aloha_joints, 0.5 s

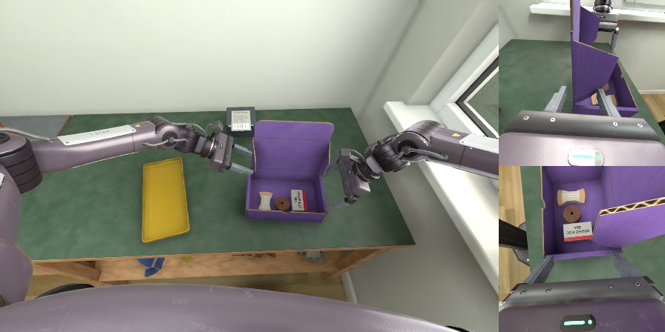R joints 92 55 -119 94 -44 22 40, 478 -202 81, -2 49 -87, 100 4 0, 110. L joints 71 45 -99 83 -23 37 49, 528 47 124, 2 -88 -47, -100 -2 -1, 58. Torso joints 792. Base. Head 6 54. Camera 123 9 673, 58 6 -81, 10 -100 0
[1.235, 0.793, -1.731, 1.452, -0.396, 0.641, 0.850, 0.53, 1.601, 0.966, -2.081, 1.643, -0.771, 0.388, 0.693, 1.00, 0.792, 0.000, 0.000, 0.000, 0.098, 0.948]

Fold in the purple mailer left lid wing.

[1.232, 0.631, -1.707, 1.305, -0.405, 0.634, 0.876, 0.53, 1.581, 0.957, -2.088, 1.641, -0.753, 0.351, 0.702, 1.00, 0.791, 0.000, 0.000, 0.000, 0.098, 0.948]
